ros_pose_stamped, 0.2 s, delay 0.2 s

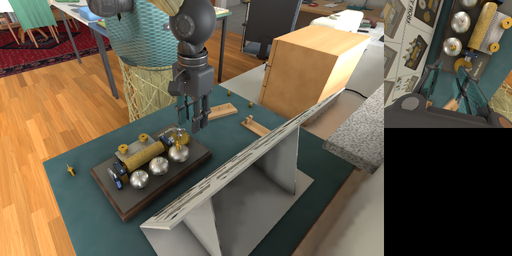R 704 -164 142, 1 -1 -100, -96 -28 0, 36. Base. Camera 1069 -359 470, -67 35 -65, 47 88 -1
pose: {position: {x: 0.7044, y: -0.1640, z: 0.1415}, orientation: {x: 0.801, y: -0.599, z: 0.005, w: 0.001}}
gripper: {position: 0.0357}
base: {forward: 0.0000, left: 0.0000, turn_left: 0.000}

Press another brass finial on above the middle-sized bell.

pose: {position: {x: 0.6702, y: -0.0706, z: 0.1377}, orientation: {x: 0.820, y: -0.572, z: 0.003, w: 0.002}}
